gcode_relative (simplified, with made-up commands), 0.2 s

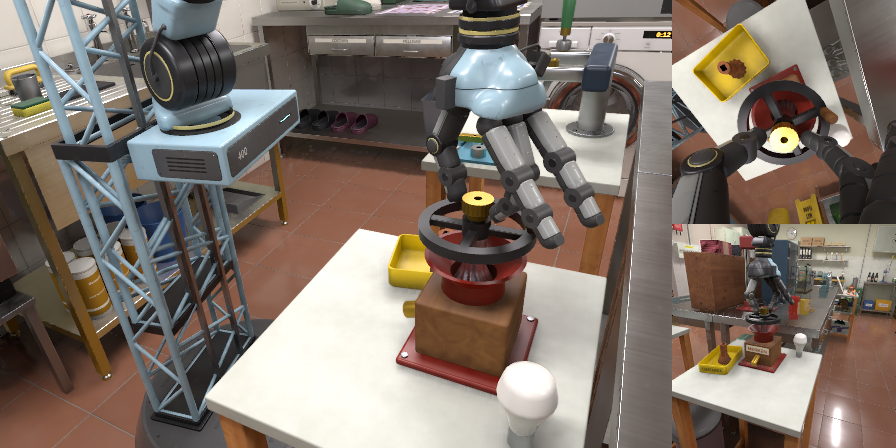R 618 -277 1072, 0 0 -100, 77 -63 0, 44, tips 0 -35 176, 30 125 157, 0 32 178, -30 123 158. Camera 647 -838 1357, -31 81 -50, 95 31 -8

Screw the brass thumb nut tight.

G91 G1 X0.0 Y-0.4 Z0.4 A0.0 B0.0 C19.5 S43.9
